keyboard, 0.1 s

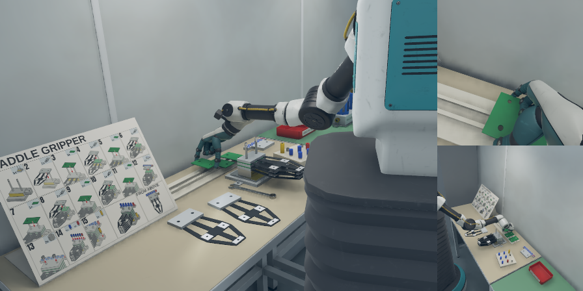R -78 503 1278, -29 91 -30, -72 0 69, 58, tips 15 -2 124, 15 98 125, 7 44 64, -9 41 57, -21 41 52. Base. Camera 1394, -2 33 94, 100 7 0

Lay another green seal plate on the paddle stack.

> d6 r11 s1 e4 x15 middle 0 1 -2 ring -1 1 -1 little 0 1 -2
